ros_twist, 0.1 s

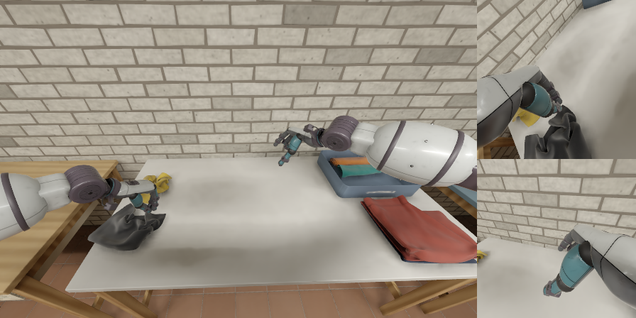R 761 -173 1082, 9 53 -85, 99 2 11, 66, tips 22 -1 153, 21 116 155, 9 54 93. L 591 353 930, -3 0 -100, -86 50 3, 0, tips 21 -52 153, 30 -68 155, 6 -64 155. Base. Head 0 38. Camera 176 0 1502, 79 0 -62, 0 -100 0

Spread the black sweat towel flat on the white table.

right_twist: {linear: {x: 0.000, y: 0.000, z: 0.000}, angular: {x: 0.00, y: 0.00, z: 0.00}}
right_gripper: {position: 0.066}
right_thumb: {thumb_x: 0.000, thumb_y: 0.000, thumb_z: 0.000}
right_index: {index_x: 0.000, index_y: 0.000, index_z: 0.000}
right_middle: {middle_x: 0.000, middle_y: 0.000, middle_z: 0.000}
left_twist: {linear: {x: 0.030, y: 0.010, z: -0.010}, angular: {x: 0.00, y: 0.00, z: 0.09}}
left_gripper: {position: 0.000}
left_thumb: {thumb_x: 0.000, thumb_y: 0.000, thumb_z: 0.000}
left_index: {index_x: 0.000, index_y: 0.000, index_z: 0.000}
left_middle: {middle_x: 0.000, middle_y: 0.000, middle_z: 0.000}
cmd_vel: {linear: {x: 0.000, y: 0.000}, angular: {z: 0.00}}
head: {pan: 0.00, tilt: 0.00}
